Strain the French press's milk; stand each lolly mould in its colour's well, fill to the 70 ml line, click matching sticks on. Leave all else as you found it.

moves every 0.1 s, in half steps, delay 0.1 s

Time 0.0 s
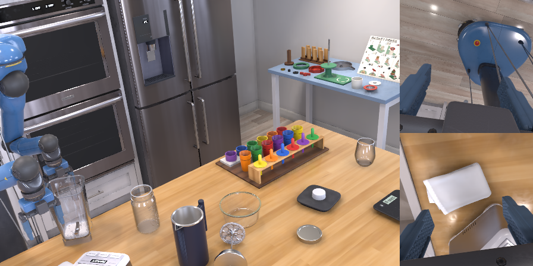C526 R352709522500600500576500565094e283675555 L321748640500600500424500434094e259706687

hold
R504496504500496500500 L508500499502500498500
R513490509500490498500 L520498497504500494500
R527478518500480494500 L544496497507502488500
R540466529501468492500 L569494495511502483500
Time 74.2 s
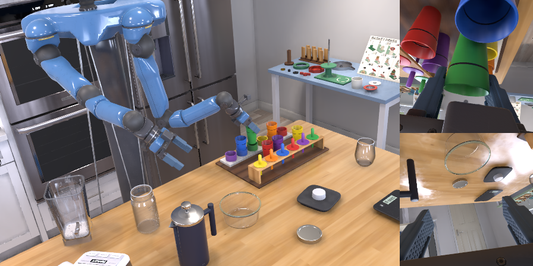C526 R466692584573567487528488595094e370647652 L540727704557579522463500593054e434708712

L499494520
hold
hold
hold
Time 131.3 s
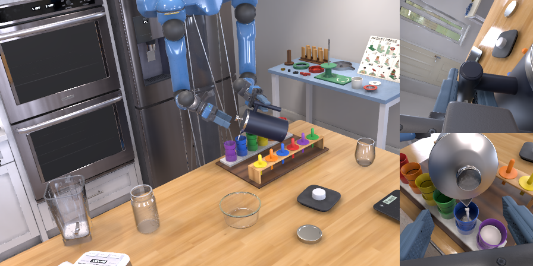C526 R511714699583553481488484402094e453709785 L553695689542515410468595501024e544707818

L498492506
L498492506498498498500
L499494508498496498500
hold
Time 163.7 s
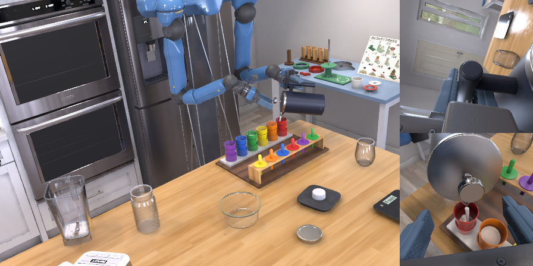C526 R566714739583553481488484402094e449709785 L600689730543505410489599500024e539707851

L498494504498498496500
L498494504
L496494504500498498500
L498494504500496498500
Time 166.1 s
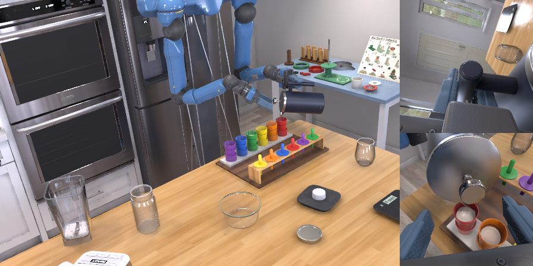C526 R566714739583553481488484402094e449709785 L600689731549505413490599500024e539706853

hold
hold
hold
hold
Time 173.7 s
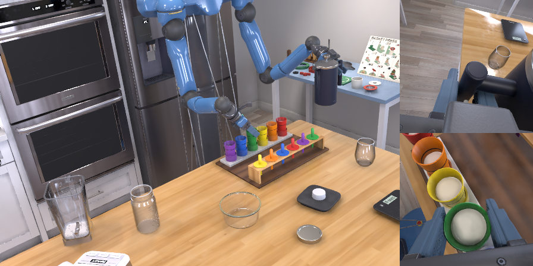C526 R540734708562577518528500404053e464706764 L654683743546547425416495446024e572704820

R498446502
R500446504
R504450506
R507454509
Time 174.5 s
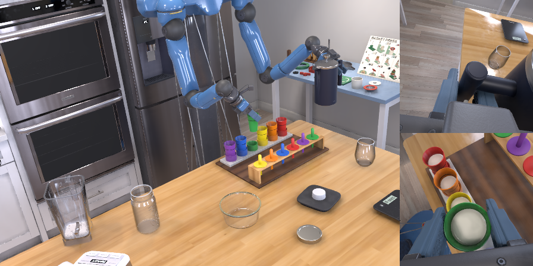C526 R544715710561577518528500404053e468704760 L654683743546547425416495446024e572704820

R538494533500494500500
R542500535500492500500
R541502537500490500500
R541500537500488500500
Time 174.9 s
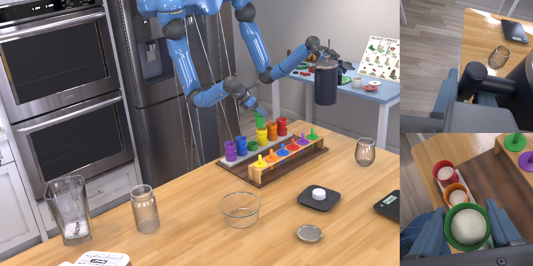C526 R553714717561577521533500406053e471704761 L654683743546547425416495446024e572704820

R541500537500486498500
R539500537500486498500
R539500539500486500500
R541498537500484500500
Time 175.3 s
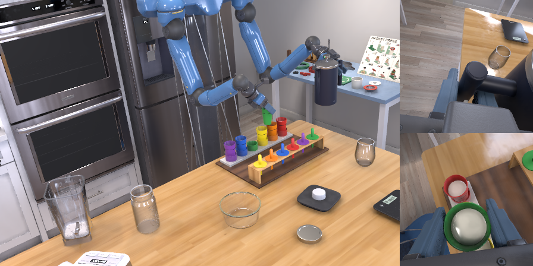C526 R563715725558576527542500409053e476703760 L654683743546547425416495446024e572704820

R541500537500484500500
R539500537500486500500
R536500535500488498500
R532500530500488498500
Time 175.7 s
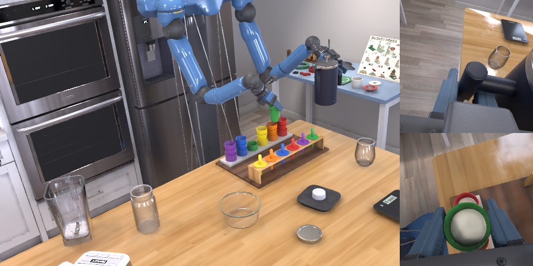C526 R574715734554577534553500415053e484700760 L654683743546547425416495446024e572704820

R526498526500490500500
R519498519500492500500
R513498513498494500500
R507498509
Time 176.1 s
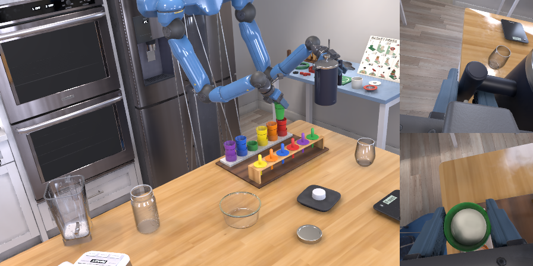C526 R579716738552577538559500419053e487699759 L654683743546547425416495446024e572704820

R502498506500498498500
hold
R496498502500500500500
hold
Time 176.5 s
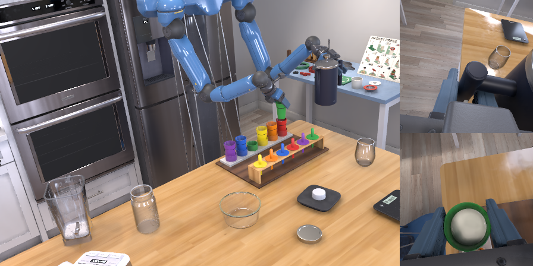C526 R581716740552576539561500420053e488698759 L654683743546547425416495446024e572704820

hold
R498496502502500498500
R496496500502500496500
R494496500505500492500
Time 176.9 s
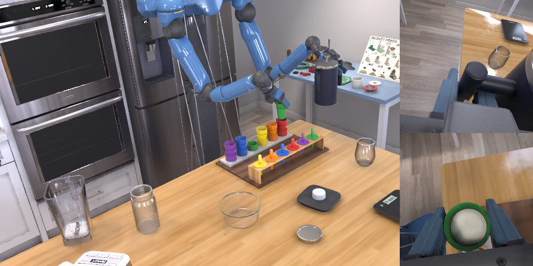C526 R580716740552576539560500420053e488698759 L654683743546547425416495446024e572704820

R494494500507500490500
R492492497511500489500
R492492497513500485500
R492492497513500483500
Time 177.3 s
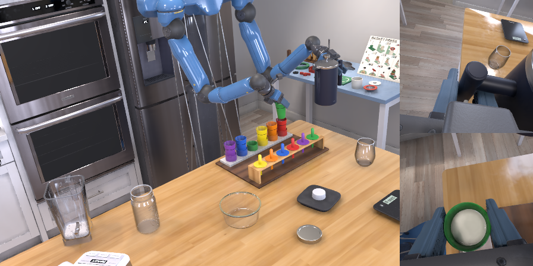C526 R580715739557570543560500420053e485699759 L654683743546547425416495446024e572704820

R492492497511502483500
R492494497511502483500
R490494497513500481500
R490496497513498483500
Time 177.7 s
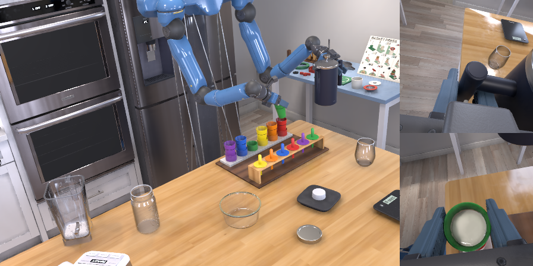C526 R579714738565558549560500420053e481701759 L654683743546547425416495446024e572704820

R490496495513500483500
R490496497513500483500
R490496497513500483500
R490498497513500483500
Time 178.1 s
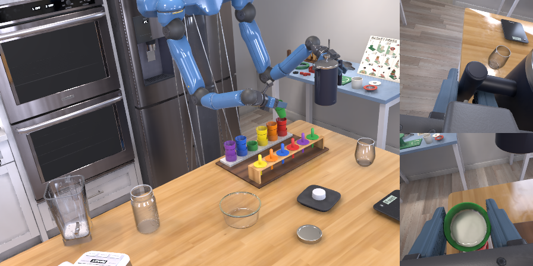C526 R577713737572543554560500420053e477702760 L654683743546547425416495446024e572704820

R492498495511500483500
R492498497509500487500
R492498499509500489500
R494500500509500489500
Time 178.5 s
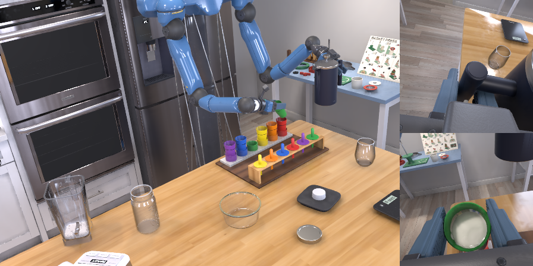C526 R575713736576529558560500420053e475703760 L654683743546547425416495446024e572704820

R494500500509500489500
R496500500509500489500
R496500500507500488500
R496498500507500490500
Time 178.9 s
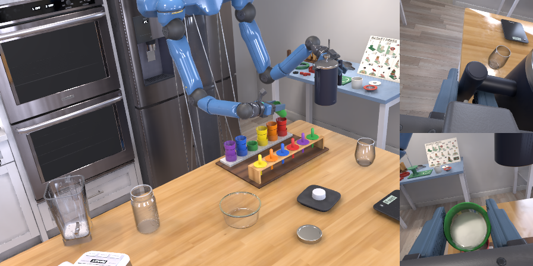C526 R575714735579517559560500420053e474703760 L654683743546547425416495446024e572704820

R496500500507500490500
R496500502507500490500
R496500502509500491500
R496500500509500489500
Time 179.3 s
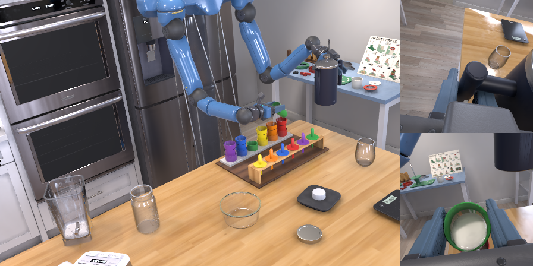C526 R574714735579509560560500420053e474703759 L654683743546547425416495446024e572704820

R496500500507502488500
R496500502505500492500
R496500502504500494500
R496498502504500494500
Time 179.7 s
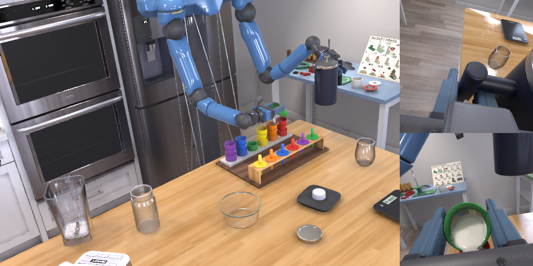C526 R574715735580500560560500420053e474703759 L654683743546547425416495446024e572704820

hold
R498498502498500502500
R500496502496500506500
R500494502493500510500
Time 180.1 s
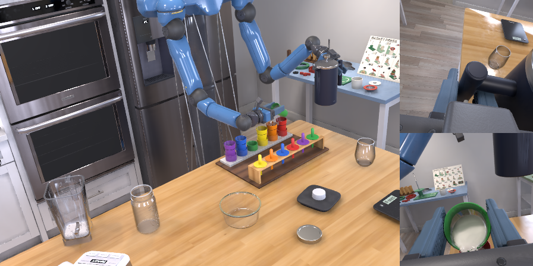C526 R574715735580498560560500420053e474703759 L654683743546547425416495446024e572704820

R500494504489500513500
R500494504485500519500
R502494504482500521500
R504494506482500523500
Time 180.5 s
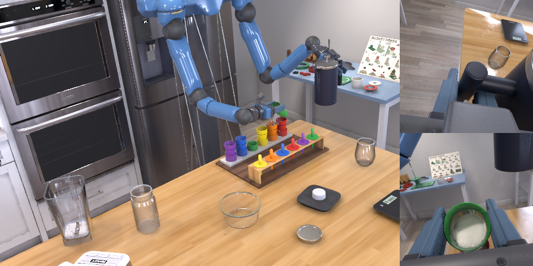C526 R574714735579512560560500420053e474703760 L654683743546547425416495446024e572704820

R503496508482500523500
R505496508482500523500
R507496509482500523500
R507498509482500523500
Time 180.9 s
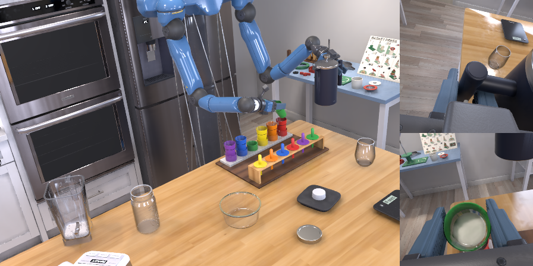C526 R576713736575534556560500420053e476703760 L654683743546547425416495446024e572704820

R507500509482500523500
R507500509482500523500
R505500508482500523500
R505502508482498523500
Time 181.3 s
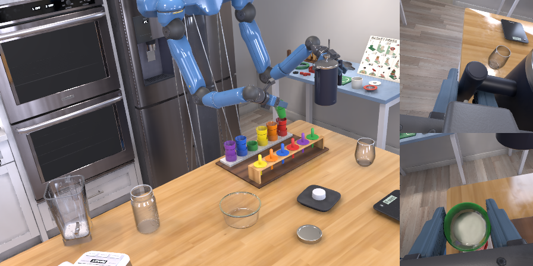C526 R578714738567554550560500420053e480701760 L654683743546547425416495446024e572704820

R504502506482500523500
R496502500484500521500
R486502495487500517500
R477500486491500511500
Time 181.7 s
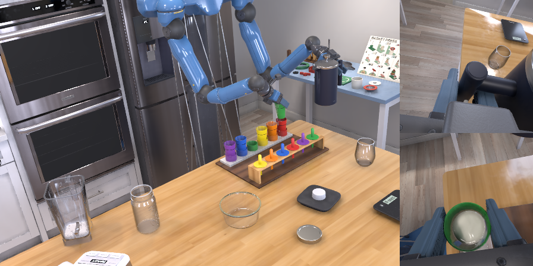C526 R579715739556571542560500420053e485699759 L654683743546547425416495446024e572704820

R469498480493500508500
R460496473
R454494471
R452496468
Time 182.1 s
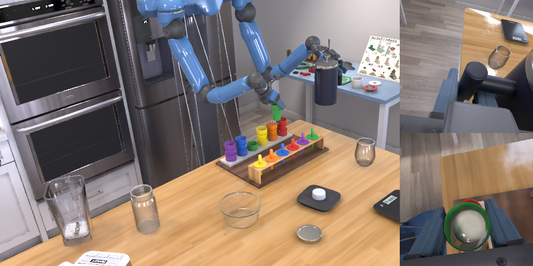C526 R573715734551577538560500420053e484699758 L654683743546547425416495446024e572704820

R450496466
R450496466
R452496468
R452494468
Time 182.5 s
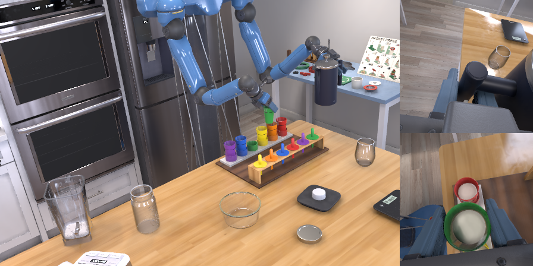C526 R562714726552576539560500420053e480700756 L654683743546547425416495446024e572704820

R452494466
R454496469500506500500
R458496469500512500500
R462496471500516502500
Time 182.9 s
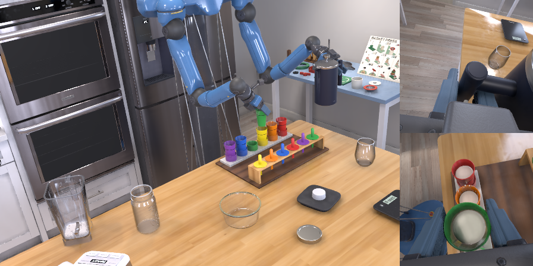C526 R552714719552576538558500419053e476701754 L654683743546547425416495446024e572704820

R466496473500522502500
R468496474500526500500
R470496476500528498500
R475496480498524500500
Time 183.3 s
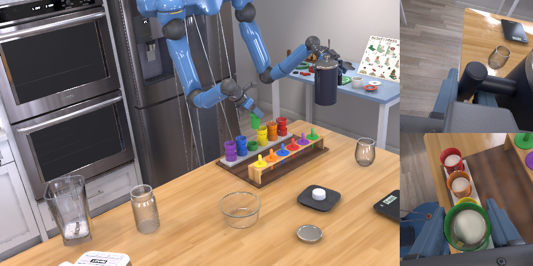C526 R545713712557577529545501411053e471703756 L654683743546547425416495446024e572704820

R479498484498520500500
R485498489500514500500
R490498493500508500500
R494498498500504500500
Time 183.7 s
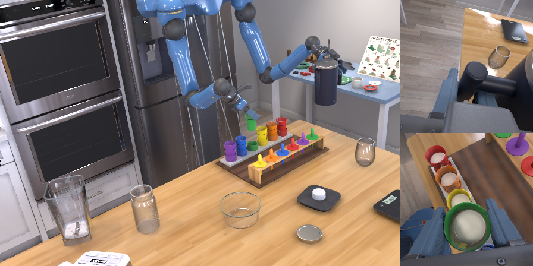C526 R540713708561577519530500405053e468704758 L654683743546547425416495446024e572704820

hold
hold
R498506504
R498516504
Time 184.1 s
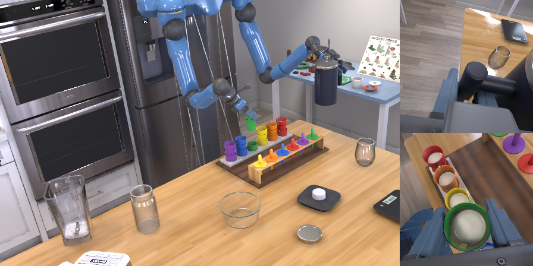C526 R540713708562577518528500404053e467704758 L654683743546547425416495446024e572704820

R498530502
R498544500
R498554502
R498560502
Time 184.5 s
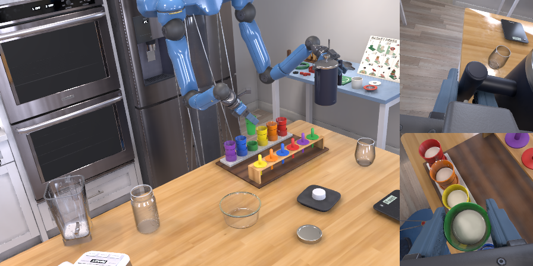C526 R540720708561577518529500404053e466705761 L654683743546547425416495446024e572704820

R498560502
R496556502
R496544502
R498532502
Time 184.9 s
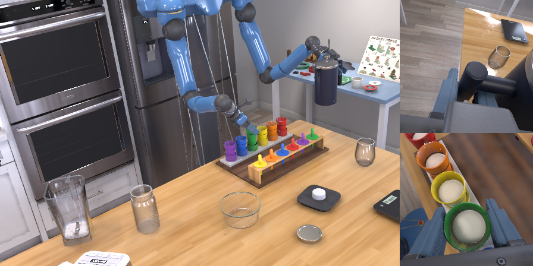C526 R540735708561577519529500404053e464706765 L654683743546547425416495446024e572704820

R498520502
R498510502500500500515
hold
hold
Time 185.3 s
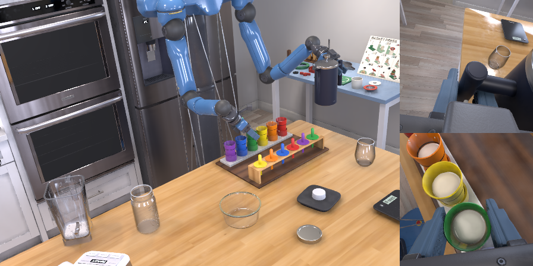C526 R540739708562577518529500404053e464706765 L654683743546547425416495446024e572704820

hold
hold
hold
hold
